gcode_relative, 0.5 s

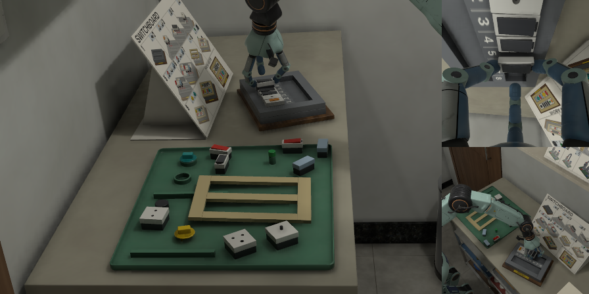R 457 -435 80, 9 -31 -95, 97 -19 16, 41, tips 0 -32 147, 28 17 147, -17 10 143. Base. Camera 293 1327 770, 15 -88 -45, -99 -12 -9

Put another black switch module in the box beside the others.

G91 G1 X-0.7 Y1.8 Z-10.7 A-1.5 B-0.7 C0.0 S25.3
M100 (thumb) 0.0 -2.6 0.5
M100 (index) 2.2 3.1 0.8
